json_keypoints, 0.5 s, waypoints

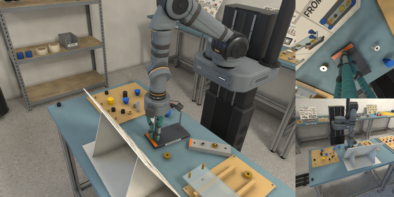R 438 42 22, 0 0 -100, 0 -100 0, 16. Base. Camera 890 628 678, -48 -69 -54, -83 56 2
{"arm": {"points": [437.7, 42.3, 142.2, 438.2, 59.9, 22.2, 438.2, 24.0, 22.3]}, "base": [0.0, 0.0, 0.000]}

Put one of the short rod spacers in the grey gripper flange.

{"arm": {"points": [438.3, 40.8, 141.2, 438.6, 64.8, 21.2, 438.6, 16.7, 21.2]}, "base": [-0.2, -0.2, 0.000]}
